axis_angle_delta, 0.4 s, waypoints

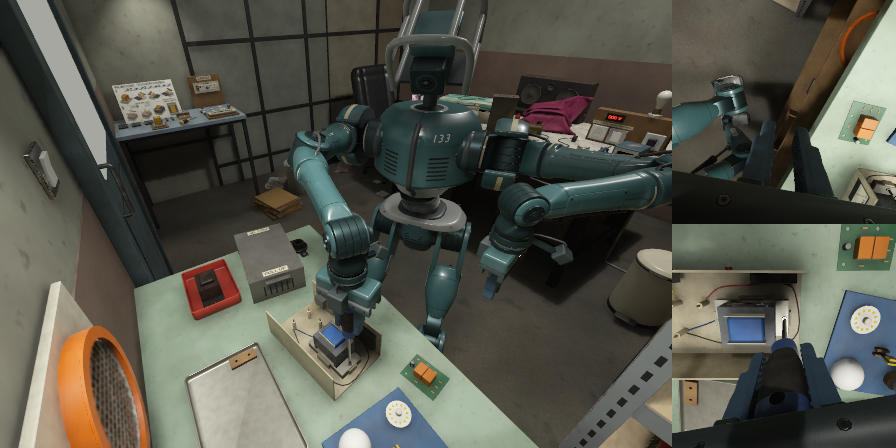R 572 16 162, 0 1 -100, 10 100 1, 31. L 368 252 172, 0 0 -100, 95 -32 0, 18. Base. Camera 925 191 662, -73 -40 -56, -47 88 -3

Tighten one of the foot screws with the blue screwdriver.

right position: 0.0 0.0 -0.4; rotation: 0.00 0.01 -1.00 30.0; gripper: 0.0
left position: 0.0 0.0 0.0
base: 0.0 0.0 0.0
